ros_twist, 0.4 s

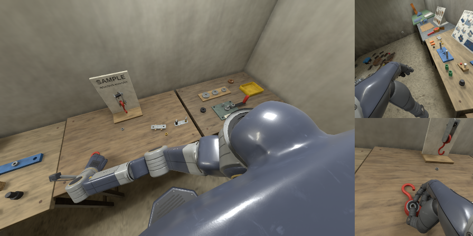R 507 210 837, 32 32 -89, 76 -65 4, 6, tips 17 30 106, 18 59 107, 7 43 74, -10 40 66, -21 39 60. L 341 480 1214, 25 8 -97, -3 -100 -9, 96, tips 15 12 123, 21 -106 124, 4 -106 125, -13 -107 122, -28 -104 102. Base. Head -36 53. Camera 93 -41 1507, 49 -36 -80, -59 -81 0

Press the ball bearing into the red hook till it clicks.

right_twist: {linear: {x: 0.001, y: 0.001, z: -0.011}, angular: {x: 0.00, y: 0.00, z: 0.00}}
right_gripper: {position: 0.005}
right_thumb: {thumb_x: 0.000, thumb_y: 0.000, thumb_z: 0.000}
right_index: {index_x: 0.000, index_y: 0.003, index_z: 0.001}
right_middle: {middle_x: -0.002, middle_y: 0.000, middle_z: 0.000}
right_ring: {ring_x: 0.000, ring_y: -0.001, ring_z: 0.001}
right_little: {little_x: 0.000, little_y: -0.001, little_z: 0.001}
left_twist: {linear: {x: 0.000, y: 0.000, z: 0.000}, angular: {x: 0.00, y: 0.00, z: 0.00}}
left_gripper: {position: 0.096}
left_thumb: {thumb_x: 0.000, thumb_y: 0.000, thumb_z: 0.000}
left_index: {index_x: 0.000, index_y: 0.000, index_z: 0.000}
left_middle: {middle_x: 0.000, middle_y: 0.000, middle_z: 0.000}
left_ring: {ring_x: 0.000, ring_y: 0.000, ring_z: 0.000}
left_little: {little_x: 0.000, little_y: 0.000, little_z: 0.000}
cmd_vel: {linear: {x: 0.000, y: 0.000}, angular: {z: 0.000}}
head: {pan: 0.00, tilt: 0.00}
